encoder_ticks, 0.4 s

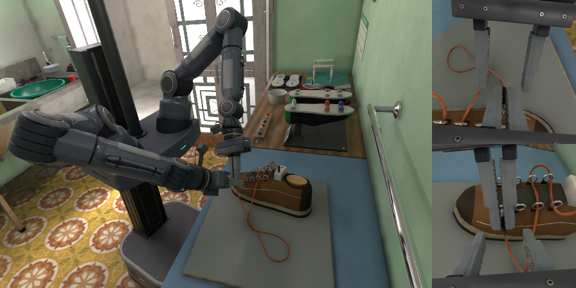R joints 35 54 39 110 7 11 55, 490 -45 108, 27 74 -61, 90 3 43, 46. L joints 2 46 19 114 17 -4 71, 484 -19 121, 37 -56 -74, -90 -3 -43, 5. Torso joints 512. Base. Camera 877 -568 672, -54 65 -53, 81 58 -11
2441,2666,2495,3303,2124,2179,2674,46,2067,2571,2266,3350,2238,2005,2859,5,512,0,0,2048

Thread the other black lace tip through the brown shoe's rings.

2431,2670,2492,3304,2126,2169,2677,46,2067,2571,2266,3351,2238,2005,2859,0,512,0,0,2048
